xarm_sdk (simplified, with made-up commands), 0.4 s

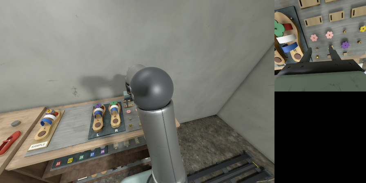R 508 48 123, 0 0 -100, -8 -100 -1, 59. Base. Camera 17 129 624, 77 -19 -60, -24 -97 0
arm.set_servo_cartesian([508.3, 48.5, 123.2, -179.7, -0.2, -4.9])
arm.set_gripper_position(455)
base.move(0.0, 0.0, 0.0)

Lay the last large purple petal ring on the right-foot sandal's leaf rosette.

arm.set_servo_cartesian([476.8, -44.4, 109.4, -180.1, -0.2, -7.2])
